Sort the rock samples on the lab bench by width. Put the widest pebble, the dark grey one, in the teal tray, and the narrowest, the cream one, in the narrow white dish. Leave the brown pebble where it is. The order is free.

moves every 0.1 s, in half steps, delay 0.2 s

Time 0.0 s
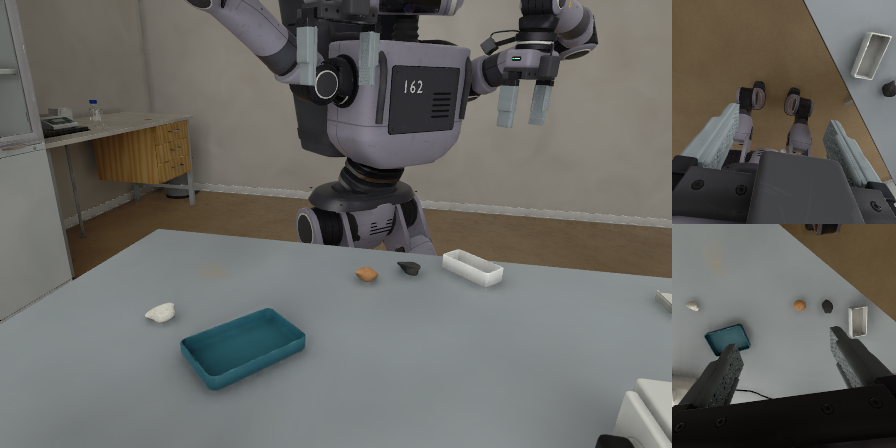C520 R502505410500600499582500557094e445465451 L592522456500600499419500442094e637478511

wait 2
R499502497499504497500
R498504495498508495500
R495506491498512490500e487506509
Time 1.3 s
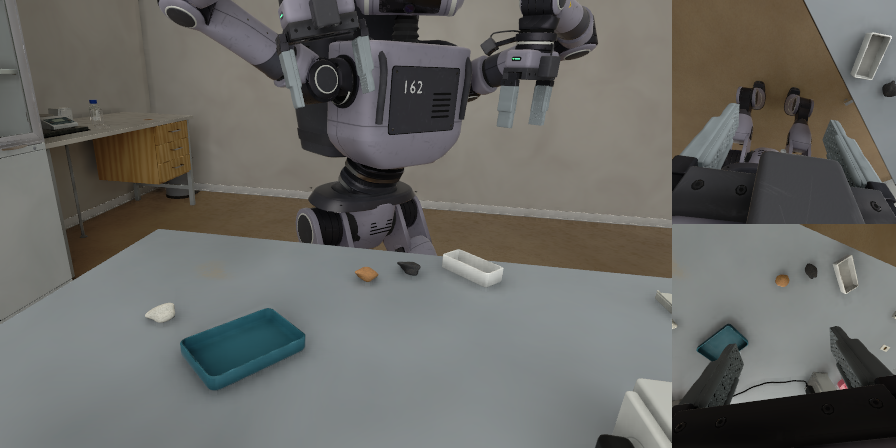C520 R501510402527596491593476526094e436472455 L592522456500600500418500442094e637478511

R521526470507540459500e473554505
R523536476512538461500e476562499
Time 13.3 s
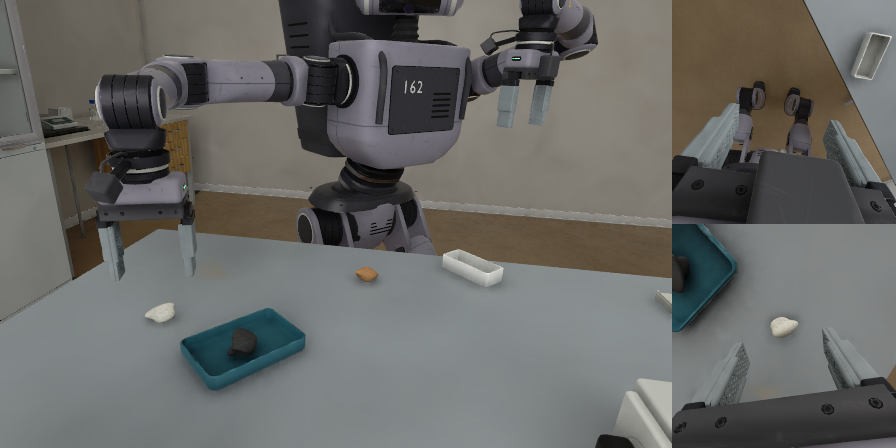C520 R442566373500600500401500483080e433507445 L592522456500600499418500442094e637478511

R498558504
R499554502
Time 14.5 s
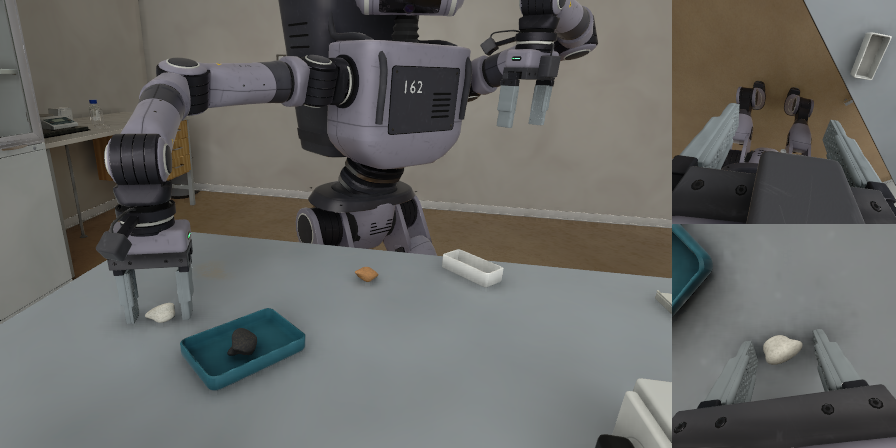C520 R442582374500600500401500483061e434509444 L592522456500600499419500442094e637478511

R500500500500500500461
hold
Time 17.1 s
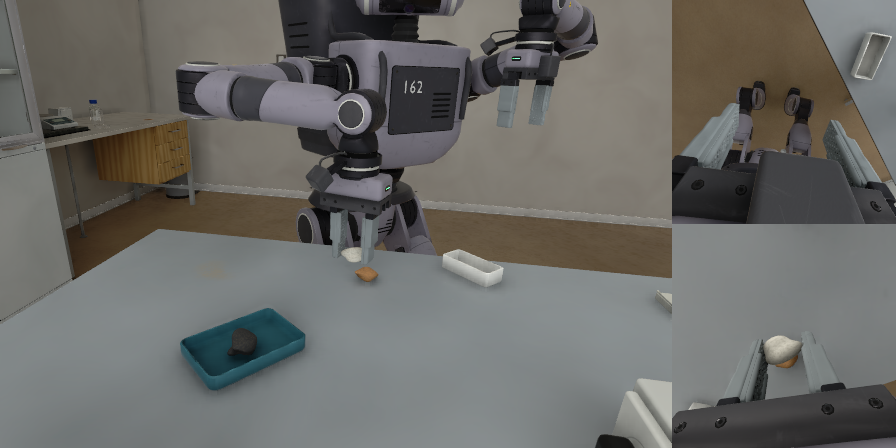C520 R512568398500600500412500547038e447510432 L592522456500600499418500442094e636478511

R605500536500528500500e580502464
R605500536500528500500e585506468
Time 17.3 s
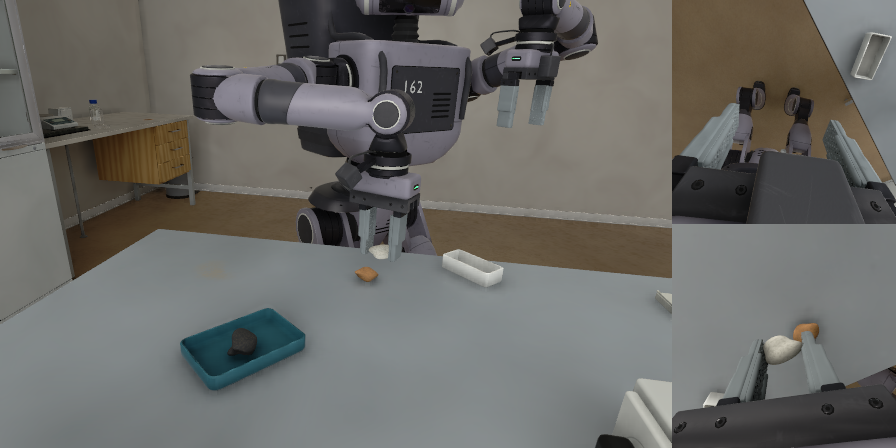C520 R523568401500600500417500555038e454511428 L592522456500600500418500442094e636478511

R605504536500528500500e589506473
R604504533498526499500e593510479
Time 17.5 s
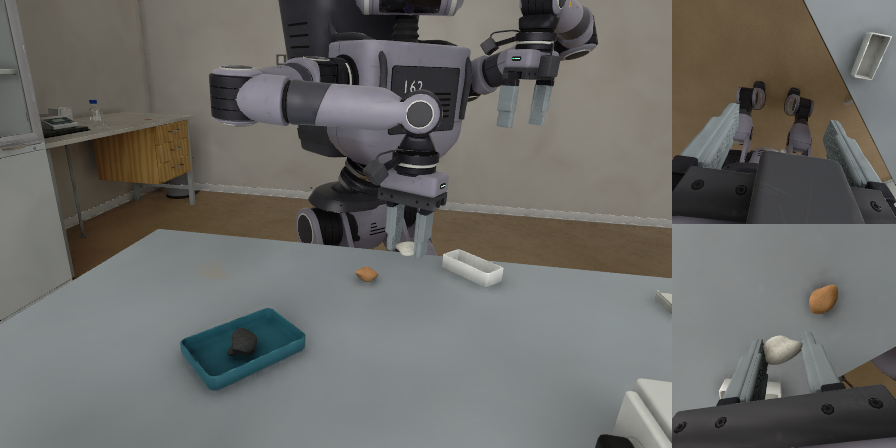C520 R535568405499600500423500563038e463511424 L592522456500600499418500442094e636478511

R594504531499524497500e585508486
R582506529501522498500
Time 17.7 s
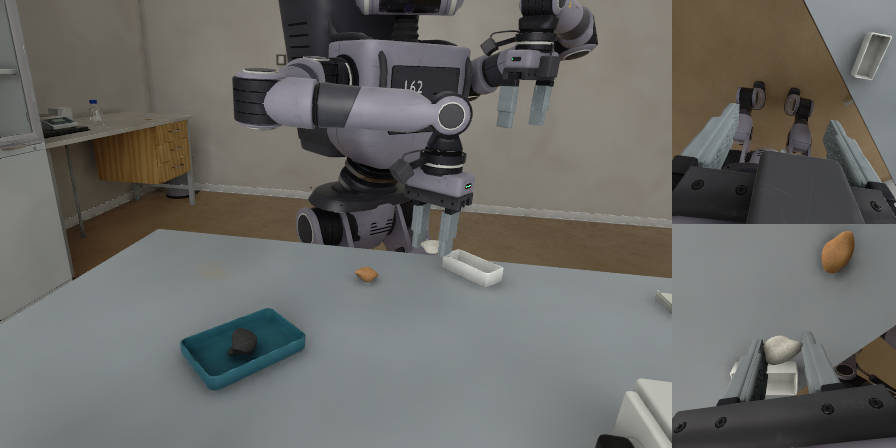C520 R545569409499600500429499571038e472512421 L592522456500600500419500442094e637478511

R559506520500516500500
R540504513500510500500
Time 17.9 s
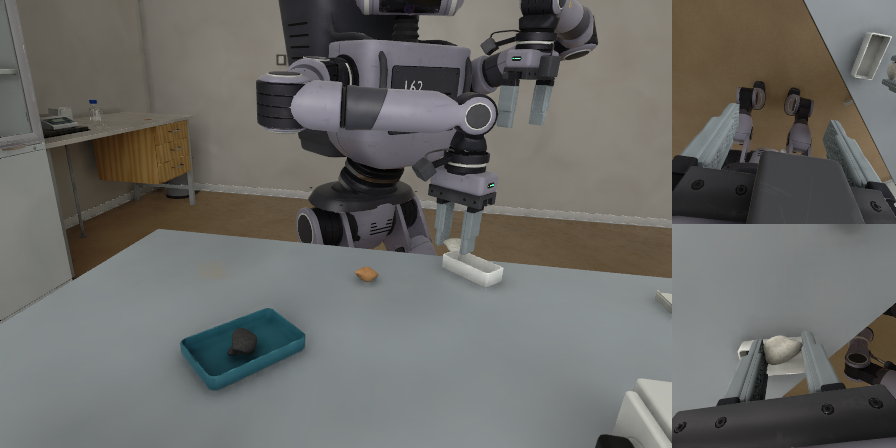C520 R555570412500600500436500577038e482513419 L592522456500600500418500442094e636478511

R520502505
hold
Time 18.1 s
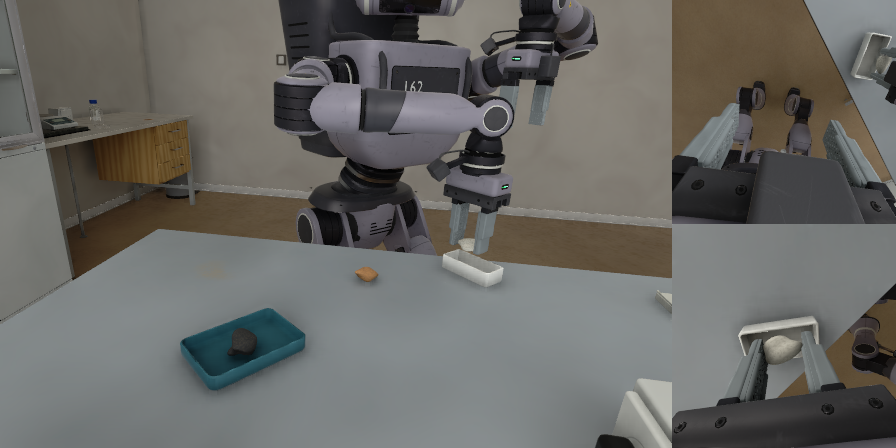C520 R561570414499600500440500580038e488513419 L592522456500600500418500442094e636478511

hold
hold
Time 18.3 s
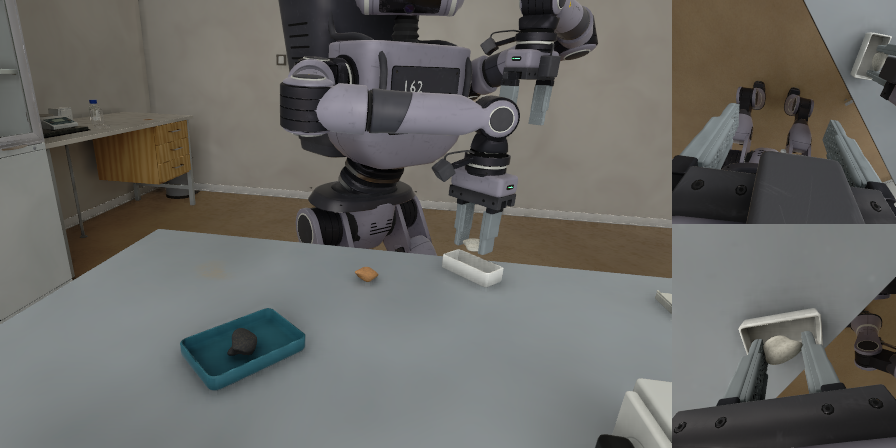C520 R562570415500600500441500581038e491513419 L592522456500600499418500442094e636478511

R500516500
R503530499500502500500
R503540499
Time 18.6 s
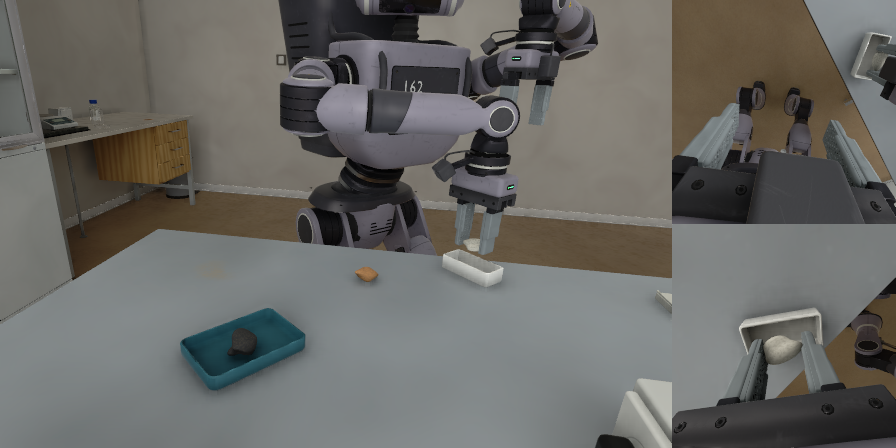C520 R563570415500600500441500581038e491513419 L592522456500600499418500442094e637478511

R501538498
R498534499
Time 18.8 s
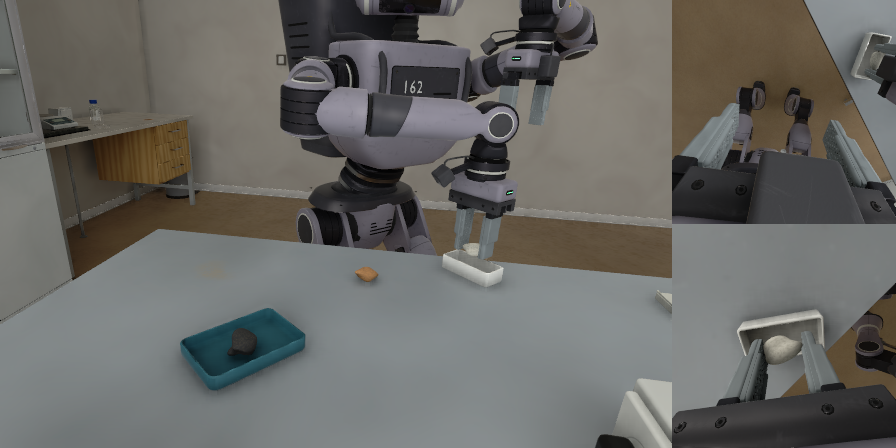C520 R563573415500600500441500581038e491515419 L592522456500600499418500442094e637478511

R500524500
R500512500
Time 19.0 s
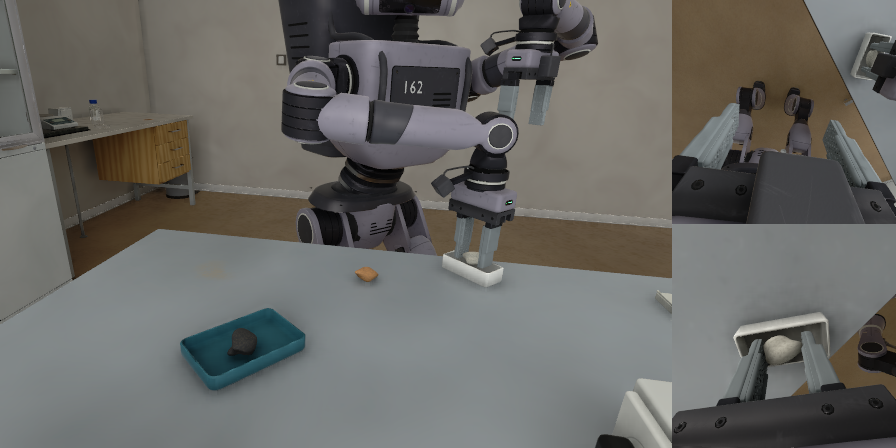C520 R563576414500600500441500581038e491517419 L592522456500600499419500442094e637478511

R500504500500500500511
R500502500
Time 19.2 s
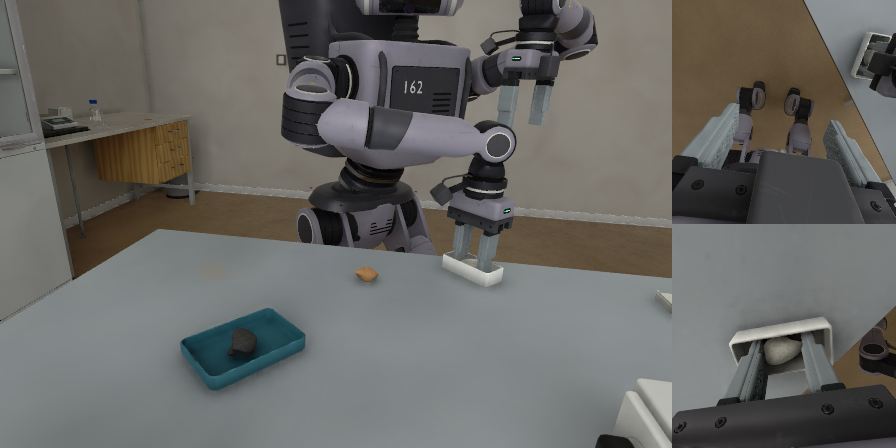C520 R563580414500600500441500581038e492518419 L592522456500600499419500442094e637478511

hold
hold
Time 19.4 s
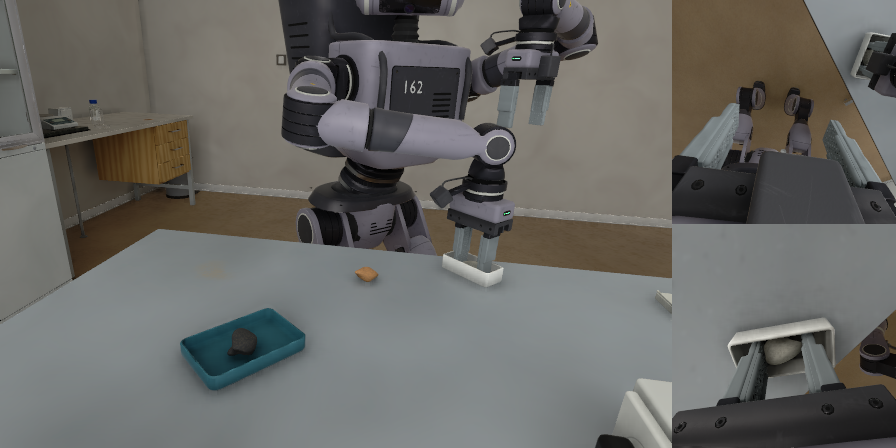C520 R563581414500600500441500581038e492518420 L592522456500600499418500442094e637478511

hold
hold
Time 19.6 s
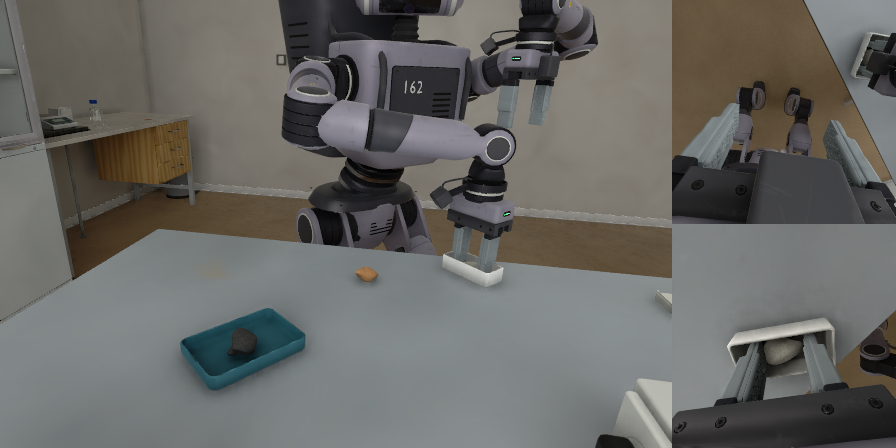C520 R563581414500600500441500581049e492518420 L592522456500600499418500442094e637478511

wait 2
R500484500
R497468501
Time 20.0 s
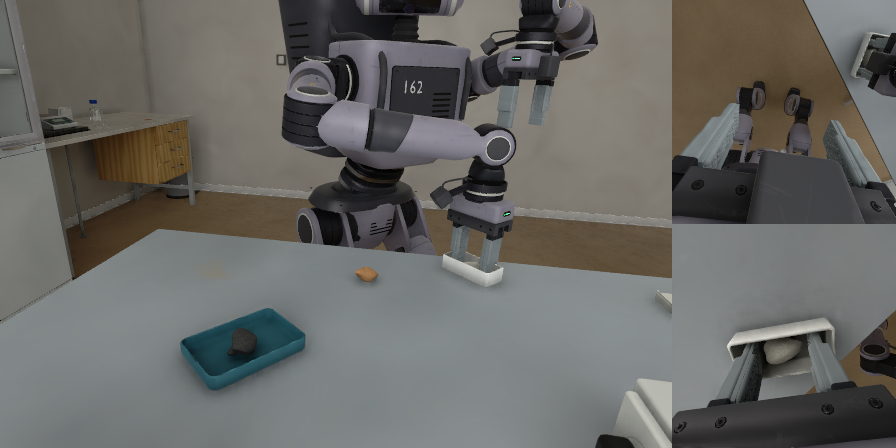C520 R563581414500600500441500581049e492518420 L592522456500600499418500442094e637478511

R497446501
R493434505
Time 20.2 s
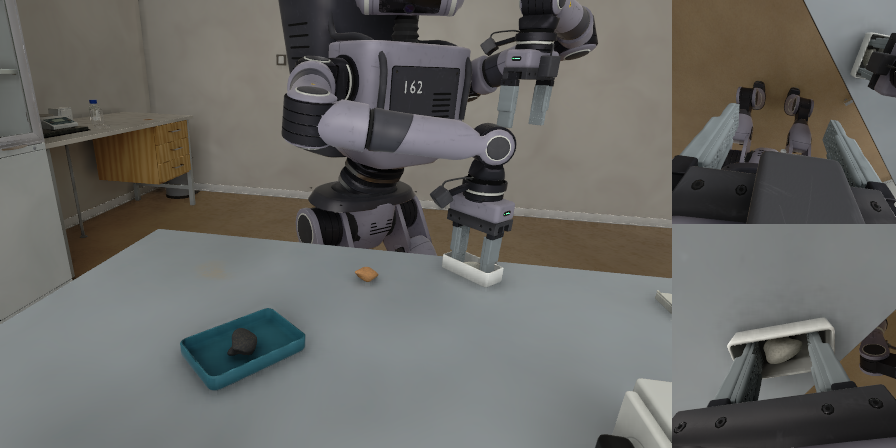C520 R563581414500600500441500581049e492518419 L592522456500600499418500442094e637479511

R485422517
R474420530500500500540
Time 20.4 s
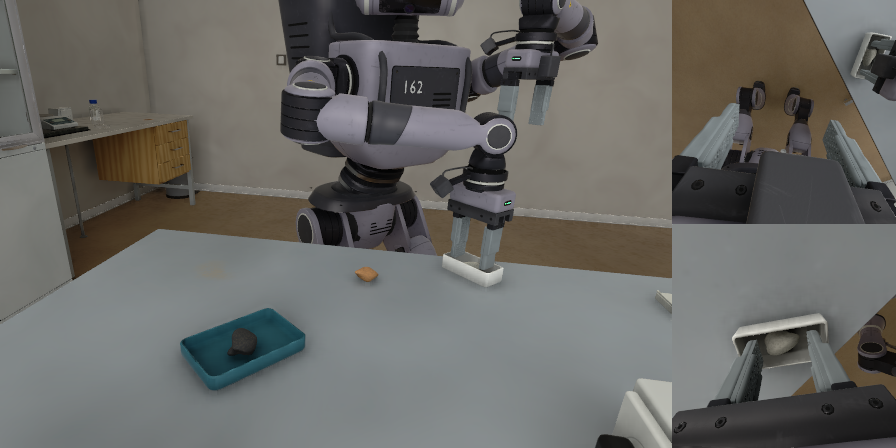C520 R562575415500600500441500581049e491516419 L592522456500600499418500442094e637479511

R468428533500500500540
R469442532500500500540
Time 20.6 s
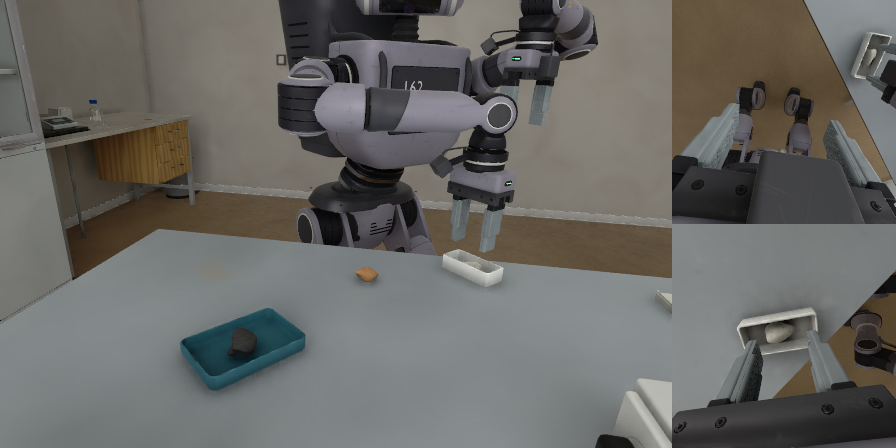C520 R561567416500600500441500581049e489512419 L592522456500600500418500442094e636479511

R477458524500500500540
R485472517502500501518
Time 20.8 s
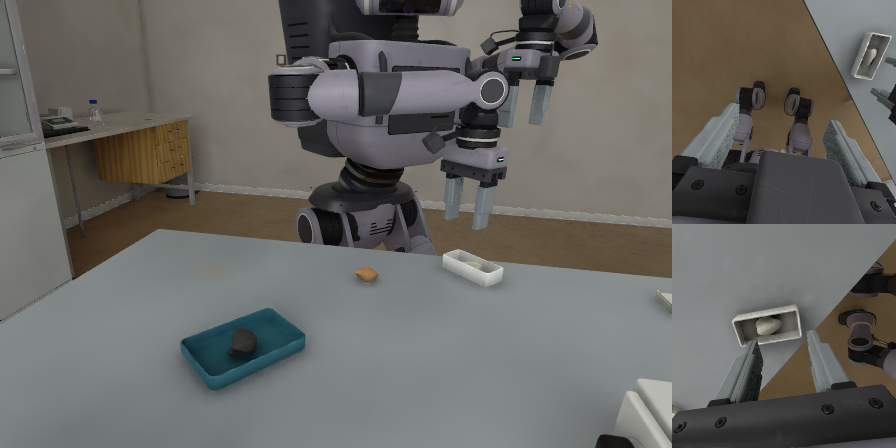C520 R558559420500600500441500581049e486509419 L592522456500600499418500442094e637479511

R493486510502500501500
hold
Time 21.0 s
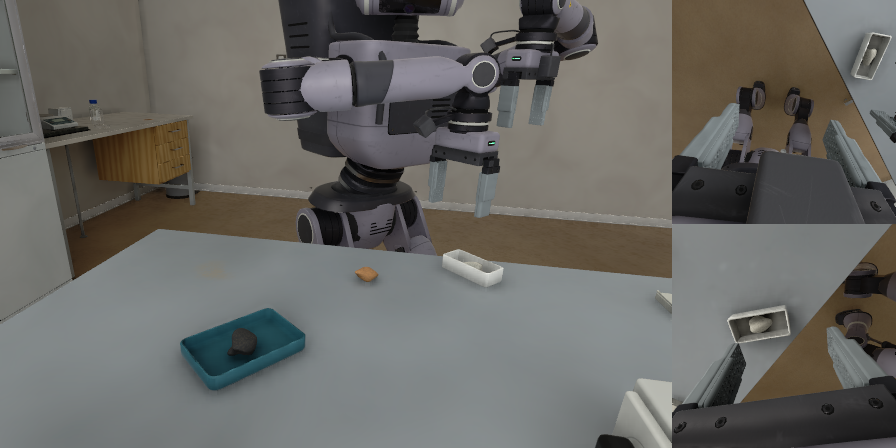C520 R555554422501600499441501581089e484507419 L592522456500600500418500442094e637479511

hold
hold
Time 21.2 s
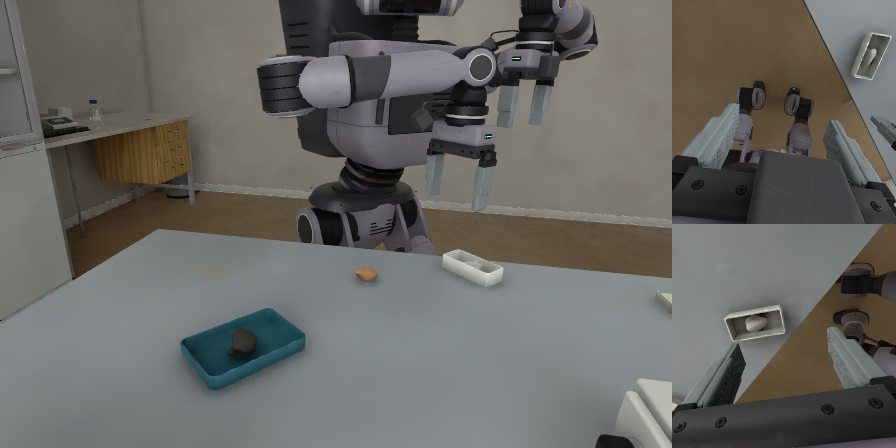C520 R554552424500600500441500581089e483507419 L592522456500600500418500442094e637479511

hold
hold
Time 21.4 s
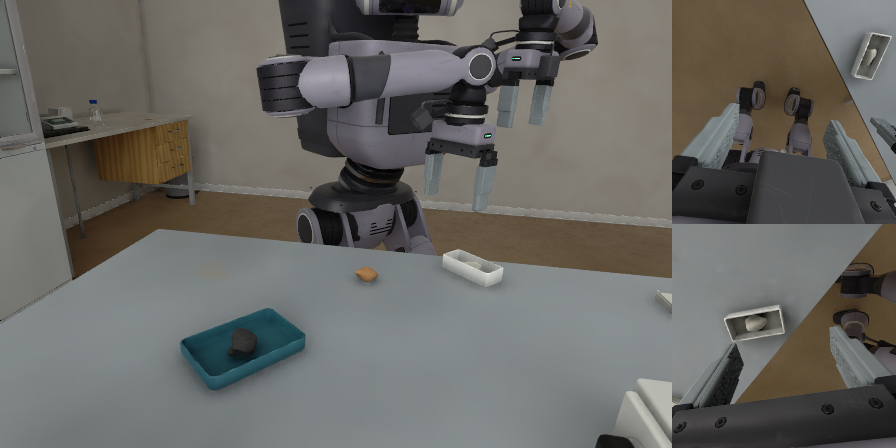C520 R554552424500600500441500581094e483507419 L592522456500600500418500442094e636479511

hold
hold
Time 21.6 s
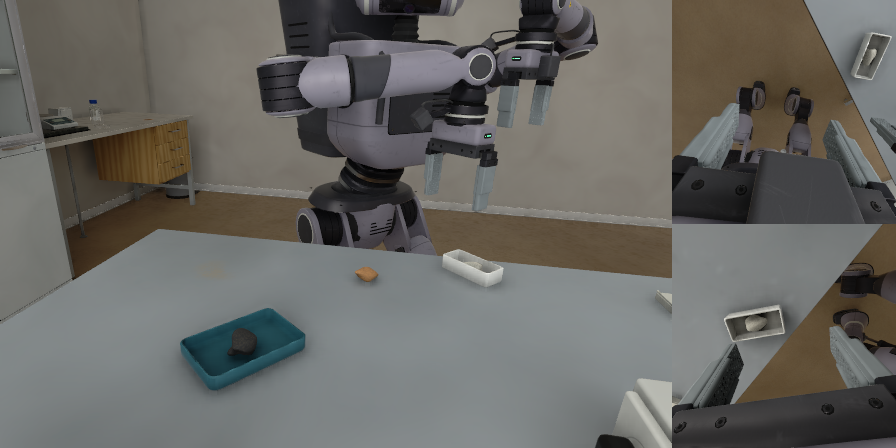C520 R554552424500600500441500581094e483507419 L592522456500600499418500442094e636478511

hold
hold
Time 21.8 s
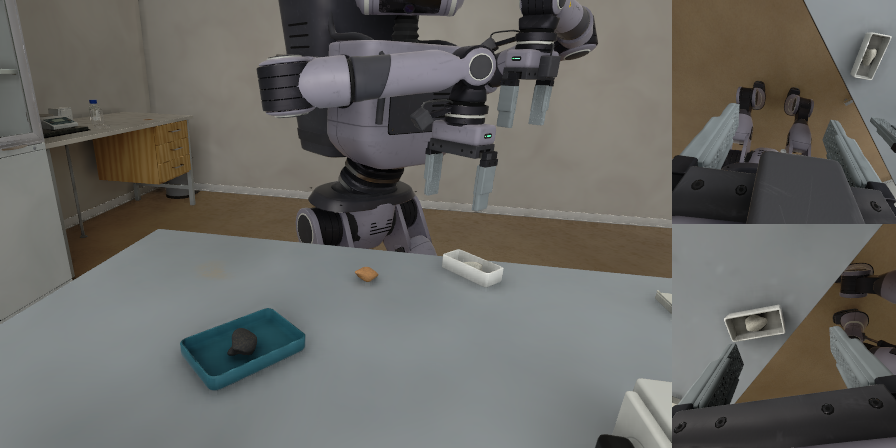C520 R554552424500600500441500581094e483507419 L592522456500600499418500442094e636478511

hold
hold
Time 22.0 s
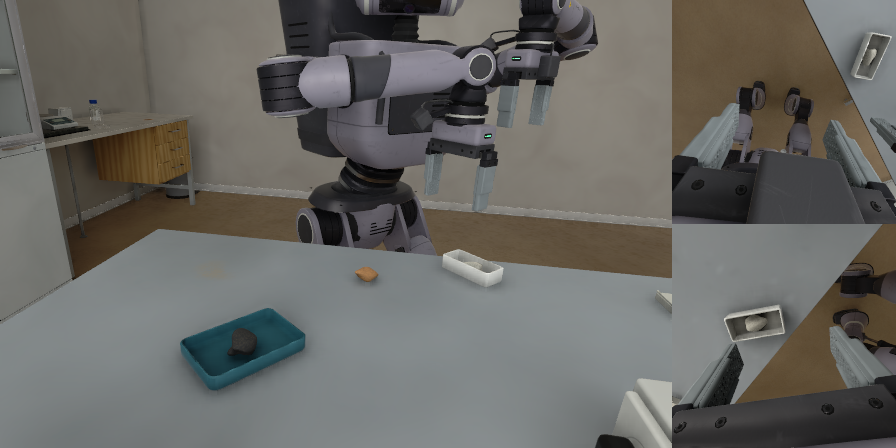C520 R554552424500600500441500581094e483507419 L592522456500600499418500442094e636478511

hold
hold
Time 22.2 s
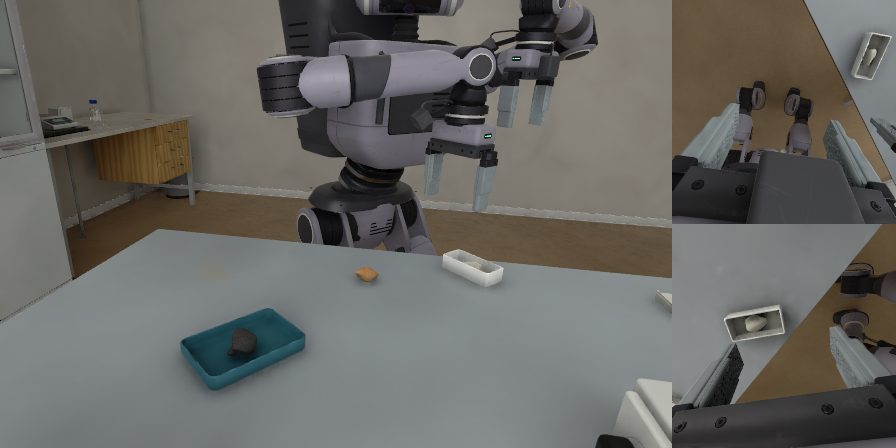C520 R554552424500600500441500581094e483507419 L592522456500600499418500442094e636478511

done
